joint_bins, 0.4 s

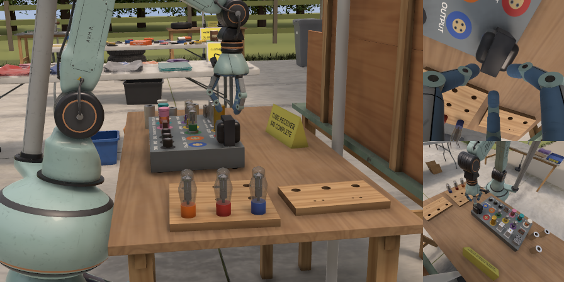R joints 15 -3 111 4 63 14, 360 -87 174, -2 1 -100, 87 -50 -3, 43, tips 0 -30 146, 25 15 146, -25 15 146. Torso joints 148. Base. Camera -421 -1279 459, 50 83 -26, 85 -52 -2

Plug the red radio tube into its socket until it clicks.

179 134 125 138 128 87 77 128 128 128 128 128 128 128 128 128 128 128 128 128
